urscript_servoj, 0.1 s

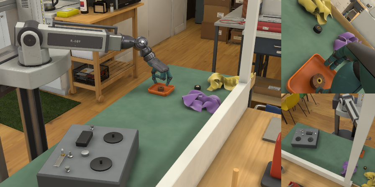R joints -33 81 45 -25 -52 43, 595 298 53, 0 0 -100, 100 0 0, 49, tips 15 16 122, 24 80 123, 6 80 123, -9 31 78, -18 32 70. Torso joints 713. Base. Camera 1106 -1296 777, -33 84 -43, 93 36 -1
servoj([-0.5767, 1.4174, 0.045, -0.4331, -0.9034, 0.7575])
rq_move(120)
set_thumb([0.015, 0.016, 0.122])
set_index([0.024, 0.080, 0.123])
set_middle([0.006, 0.080, 0.123])
set_ring([-0.009, 0.031, 0.078])
set_little([-0.018, 0.032, 0.070])
set_torso([0.713])
set_base([0.000, 0.000, 0.0000])

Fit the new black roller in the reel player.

servoj([-0.5787, 1.4751, 0.068, -0.4365, -0.9712, 0.7687])
rq_move(119)
set_thumb([0.015, 0.015, 0.122])
set_ring([-0.009, 0.031, 0.077])
set_base([0.000, 0.000, 0.0001])
